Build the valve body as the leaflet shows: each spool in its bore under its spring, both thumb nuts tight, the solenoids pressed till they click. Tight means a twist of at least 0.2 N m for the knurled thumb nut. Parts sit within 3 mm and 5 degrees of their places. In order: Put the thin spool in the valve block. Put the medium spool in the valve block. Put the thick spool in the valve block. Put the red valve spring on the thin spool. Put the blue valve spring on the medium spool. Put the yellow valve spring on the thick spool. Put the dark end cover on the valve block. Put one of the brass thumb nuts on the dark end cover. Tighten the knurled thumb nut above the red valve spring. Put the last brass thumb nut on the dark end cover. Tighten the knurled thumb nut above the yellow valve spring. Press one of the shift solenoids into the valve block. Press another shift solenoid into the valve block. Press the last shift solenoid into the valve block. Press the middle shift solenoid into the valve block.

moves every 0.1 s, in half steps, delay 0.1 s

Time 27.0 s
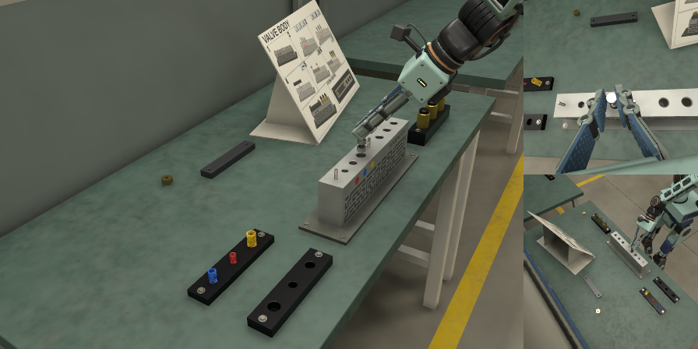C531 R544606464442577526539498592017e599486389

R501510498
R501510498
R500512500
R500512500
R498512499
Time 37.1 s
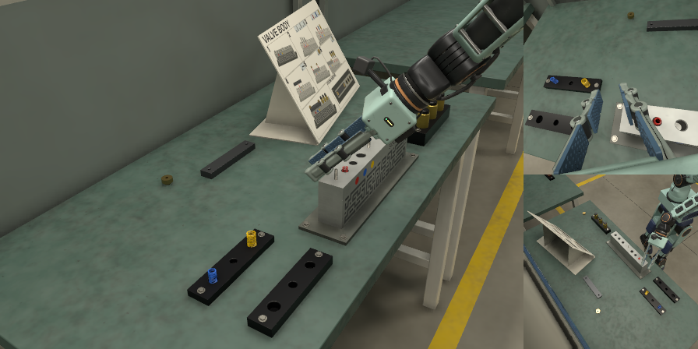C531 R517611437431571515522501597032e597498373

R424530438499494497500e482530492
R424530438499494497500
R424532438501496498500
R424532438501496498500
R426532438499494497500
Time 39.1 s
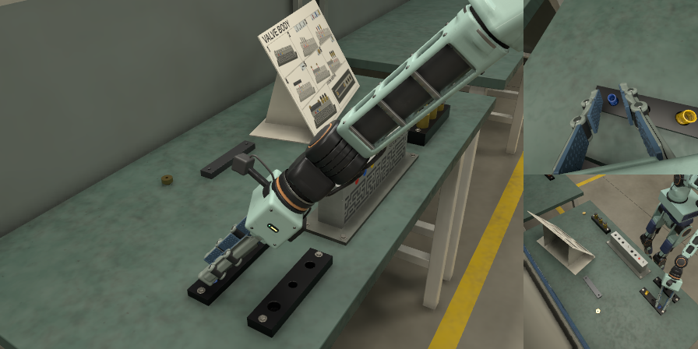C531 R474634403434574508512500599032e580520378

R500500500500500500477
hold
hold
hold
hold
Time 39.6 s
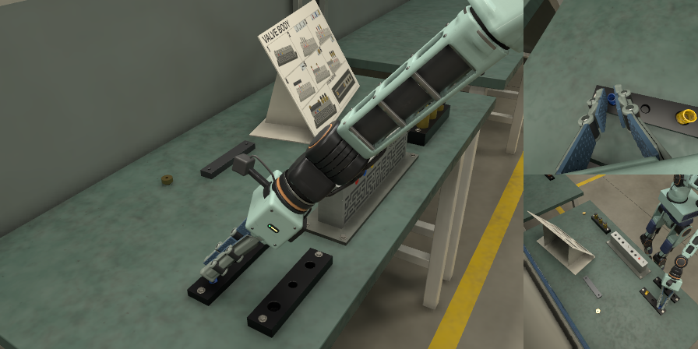C531 R474634403434574508512500599013e580520378

hold
R500500500500500500495
hold
hold
R500500500500500500504
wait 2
R500482500
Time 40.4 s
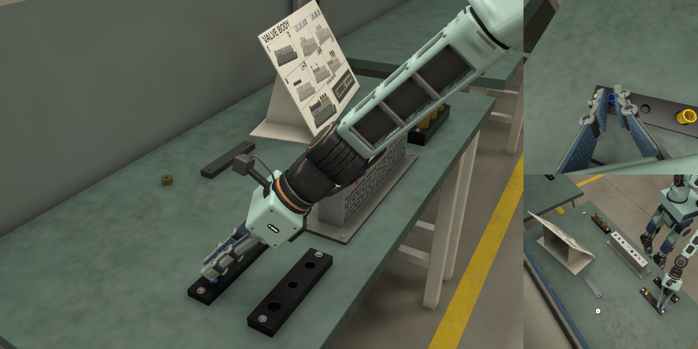C531 R474634403434574508512500599013e580520378

R503464503
R519456517500502500500
R539454535498504499500
R556456547498506499500
R569462558501508498500
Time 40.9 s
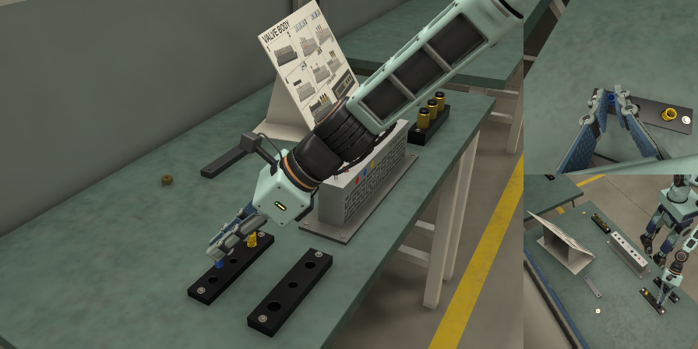C531 R478625407433574509513500599013e584511379

R572466561501508498500
R573466564500508500500e534462488
R573466564500506500500e532464492
R575464564501508498500
R575466564501508498500
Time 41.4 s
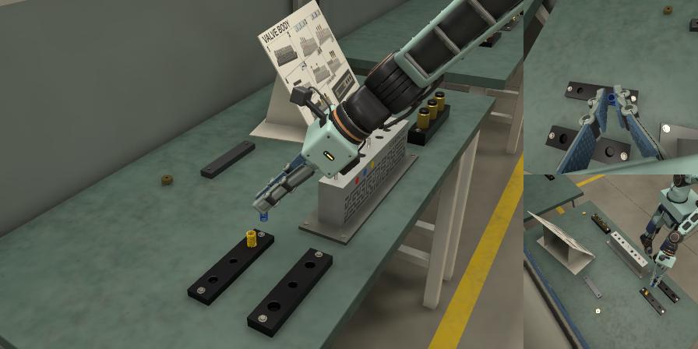C531 R498614423434574513520501598013e593500376

R573466564501508498500
R575466564501508498500
R575466564501506498500
R573472564500506500500e523468521
R574482566500508500500e515476518
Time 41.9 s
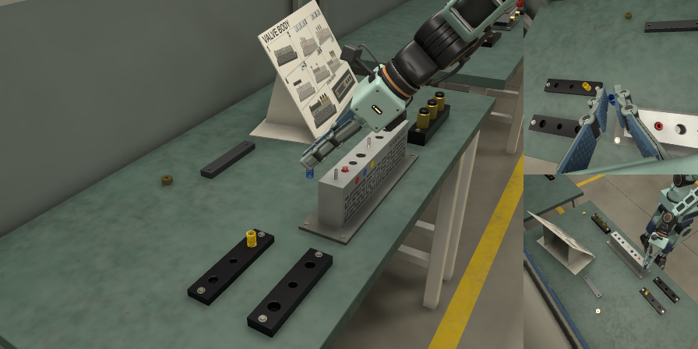C531 R518604440436575517526500597013e601487381

R573498564500508500500e499492515
R568516560501508498500
R552528546
R530528529502504501500
R514518513
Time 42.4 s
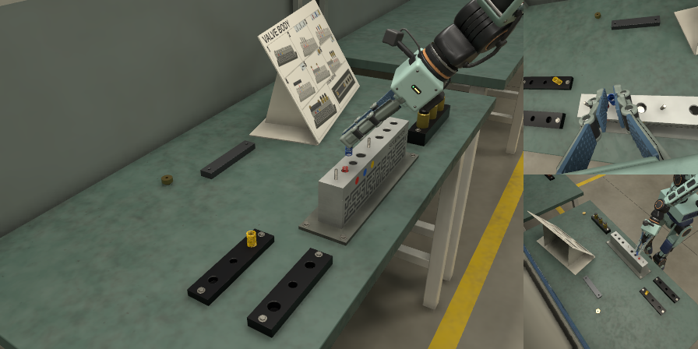C531 R536604455437575521532500595013e600487385

hold
hold
hold
R498502499
R498506499
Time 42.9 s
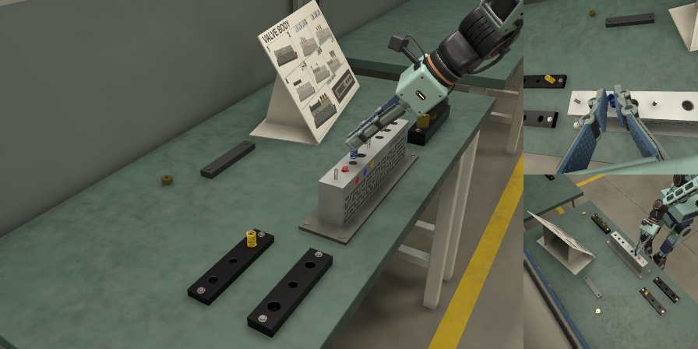C531 R539607457437574522533500594013e597489385

R498508499
R501510498
R501512498501498498500
R500512500
R498510499
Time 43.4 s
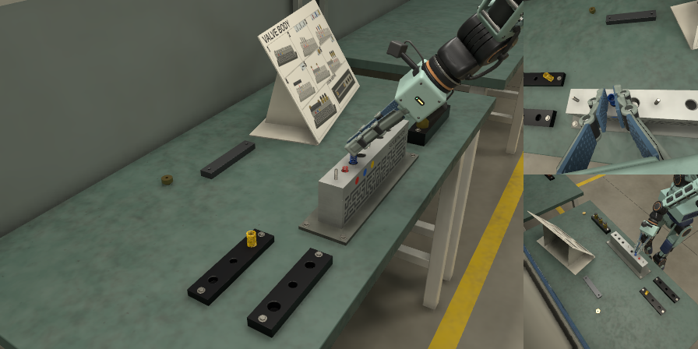C531 R539610457437575522532499595013e595492384

R500510500
R500512500
R500512500
R500510500
R500510500
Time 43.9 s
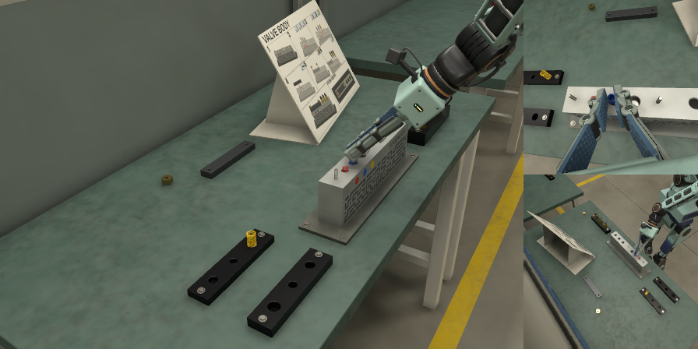C531 R539613457437575522532499595013e593495384

R500510500500500500510
R500506500500500500509
hold
hold
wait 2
R500482500500500500513
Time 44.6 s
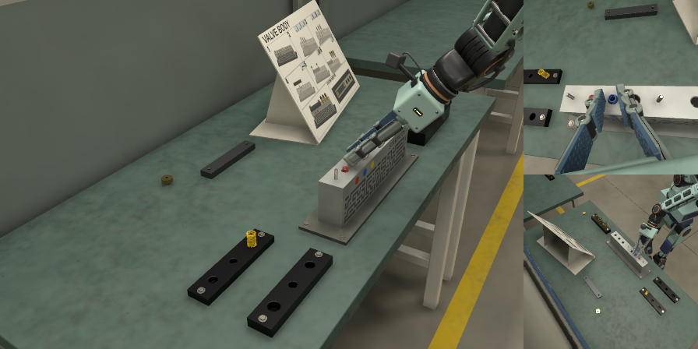C531 R539615457437575522532499595022e591496383

R495464496e528466504
R471460479498496499500e537460502
R442466461498492499500e533466503
R422492450499492497500e510492495
R416518443499490497500
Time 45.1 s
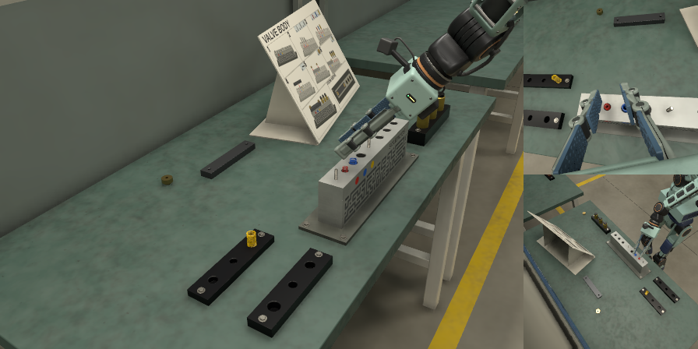C531 R532607453437575520529500596035e598489384

R416536443501490498500
R416542443501490498500
R418544444498488499500
R418546444498488499500e463550496
R421544447498490499500e467548497
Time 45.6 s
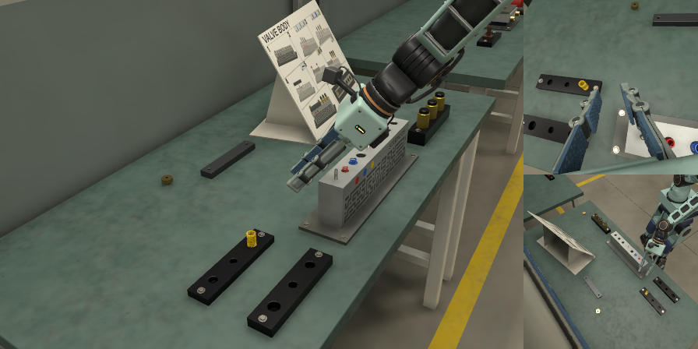C531 R509616438437577513520500598035e591497382

R425540448500490500500e467544503
R444538461500492500500e472540503
R462536474498494499500e478536501
R483522488
hold
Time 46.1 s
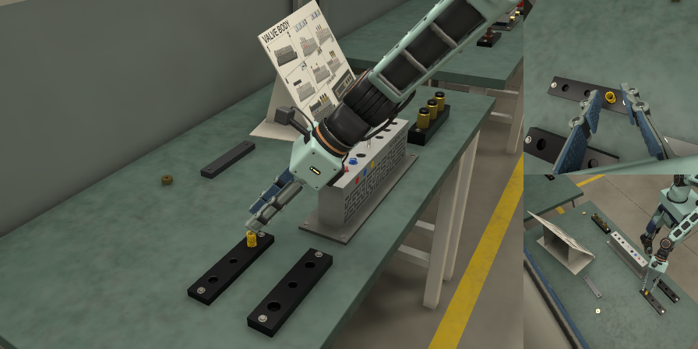C531 R491627426437578508512500599035e583509383

hold
R500500500
hold
R497506501
R494514500502500501500
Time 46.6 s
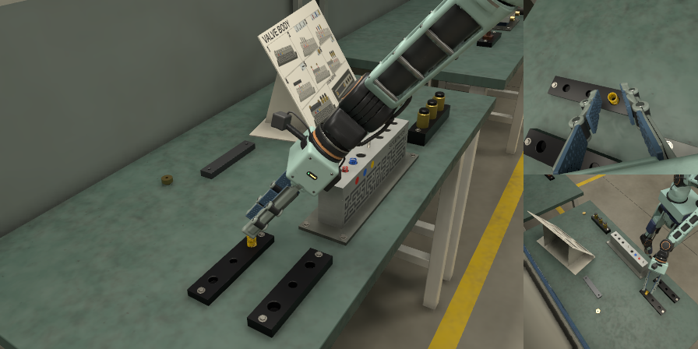C531 R491628426437578507512501599035e583510383

R492520499
R494518500
R496512501
hold
hold
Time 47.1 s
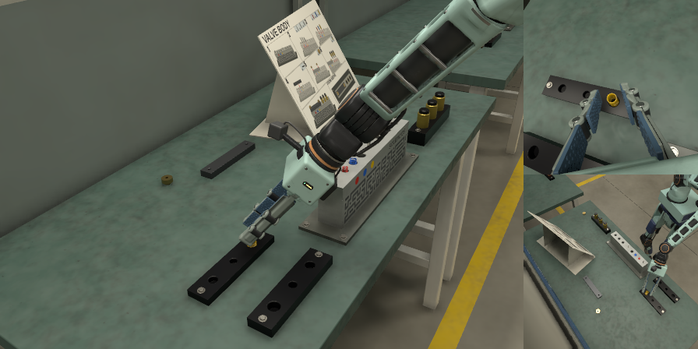C531 R489633426437577508512500599035e581514382

R500498500501500498476
hold
hold
hold
hold
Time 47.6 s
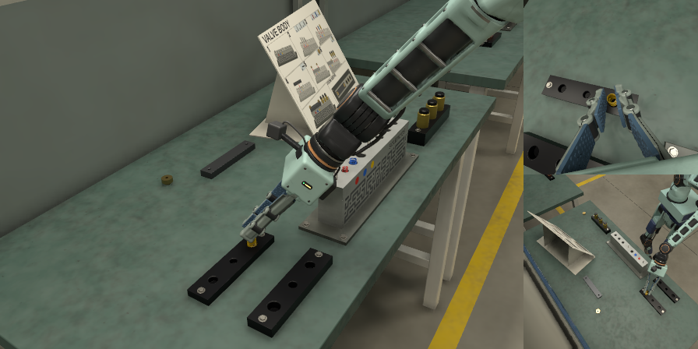C531 R489632426438578508512500599016e581514383

hold
R500500500500500500494
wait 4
R500482500
R505462504
R524450517500504500500
R545446535500508500500
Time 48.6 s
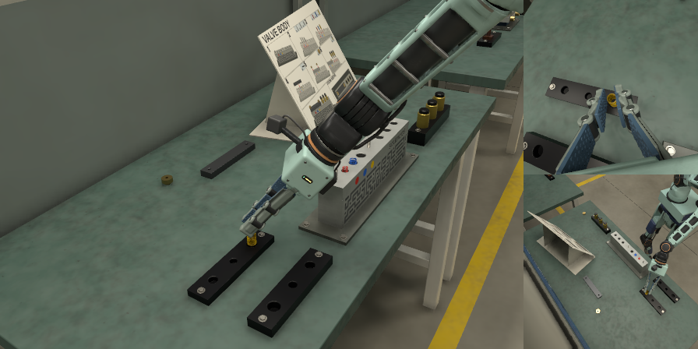C531 R489628426438578508512499599016e582510384

R563446545500508500500
R575446553500510500500
R578448557500512500500e540444507
R577450559501512498500e542444514
R579452559499512497500e542446519
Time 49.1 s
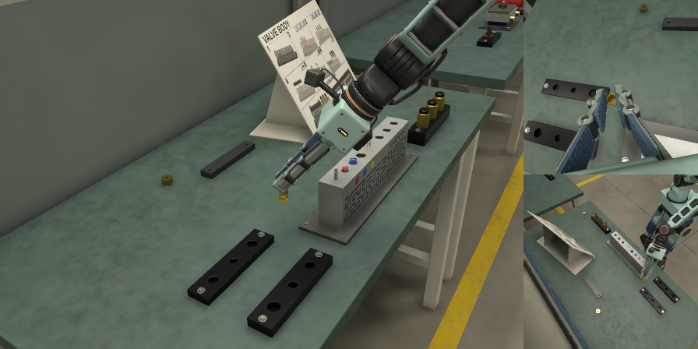C531 R506613438438577513520500598016e592495385

R581458560499512497500e541450523
R584470563500514500500e533460520
R586484564500514500500e524474515
R584494563500512500500e512484513
R579500559500512500500e502492511
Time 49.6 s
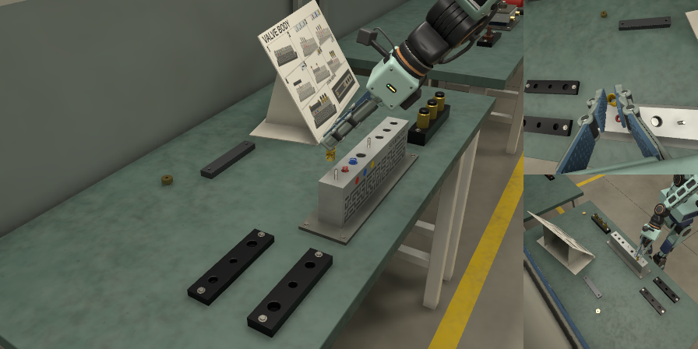C531 R527604453440577519531500595016e602483390

R561514544503510499500e486508504
R537524528503506499500e475520498
R516518514e482518498
Re494506500
hold
